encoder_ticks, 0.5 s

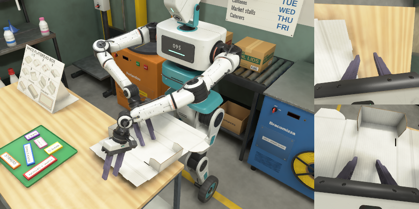R joints 84 24 -112 103 -108 36 -4, 430 53 841, 14 52 -84, 99 -3 14, 65. L joints 87 7 -110 46 84 -54 -45, 707 97 872, 43 -1 -90, 90 -2 43, 48. Torso joints 390. Base. Camera 1119 747 1784, -60 -54 -59, -66 75 -2
3007,2321,771,3218,824,2452,1998,65,3034,2131,795,2577,3001,1439,1535,48,390,0,0,2048

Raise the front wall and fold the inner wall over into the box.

2991,2304,773,3154,957,2467,1890,66,3056,2161,755,2665,2983,1462,1607,48,388,0,0,2048
